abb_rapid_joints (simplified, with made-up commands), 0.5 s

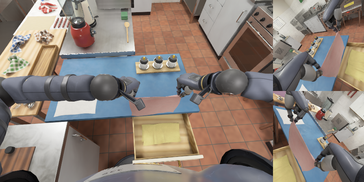R joints 77 79 -99 139 44 -49 48, 392 -222 1125, 0 0 -100, 88 47 0, 0, tips 13 39 125, 17 51 125, 7 45 63, -10 43 56, -22 42 51. L joints 66 30 -87 130 36 -78 63, 392 -12 1126, 0 0 -100, -80 60 0, 0, tips 14 -40 124, 16 -52 126, 6 -45 63, -10 -43 56, -22 -42 51. Torso joints 912. Base. Head -5 58. Camera 120 -6 1609, 53 -5 -85, -9 -100 0
T_ROB_R: MoveAbsJ [76.7,78.6,-98.9,139.5,44.2,-49.4,47.9], v10, fine, tool0;
T_ROB_R: g_MoveTo 0.0;
T_ROB_R: Set_thumb [13.5,38.8,125.5];
T_ROB_R: Set_index [16.7,50.9,125.4];
T_ROB_R: Set_middle [6.5,44.7,63.0];
T_ROB_R: Set_ring [-10.0,43.1,55.8];
T_ROB_R: Set_little [-21.8,41.7,51.0];
T_ROB_L: MoveAbsJ [66.4,29.7,-86.8,129.5,36.3,-78.5,62.8], v10, fine, tool0;
T_ROB_L: g_MoveTo 0.0;
T_ROB_L: Set_thumb [14.3,-39.6,124.3];
T_ROB_L: Set_index [16.4,-52.3,125.8];
T_ROB_L: Set_middle [6.4,-44.9,62.7];
T_ROB_L: Set_ring [-10.0,-43.4,55.8];
T_ROB_L: Set_little [-21.8,-41.6,50.7];
Set_torso [912.4];
Set_base [0.0,0.0,0.0];
Set_head [-5.0,57.9];

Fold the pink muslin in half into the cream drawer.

T_ROB_R: MoveAbsJ [72.0,91.8,-102.3,140.3,43.6,-38.4,36.8], v150, fine, tool0;
T_ROB_R: Set_thumb [15.8,52.9,120.9];
T_ROB_R: Set_index [18.6,39.2,121.5];
T_ROB_R: Set_middle [6.5,44.8,63.0];
T_ROB_R: Set_ring [-10.1,43.4,55.6];
T_ROB_R: Set_little [-21.4,41.5,51.4];
T_ROB_L: MoveAbsJ [62.5,20.5,-90.8,127.6,30.1,-80.4,64.5], v150, fine, tool0;
T_ROB_L: Set_thumb [16.0,-49.2,121.2];
T_ROB_L: Set_index [18.0,-41.7,122.1];
T_ROB_L: Set_middle [6.4,-44.6,63.3];
T_ROB_L: Set_ring [-10.1,-43.7,55.6];
T_ROB_L: Set_little [-21.1,-40.8,51.5];
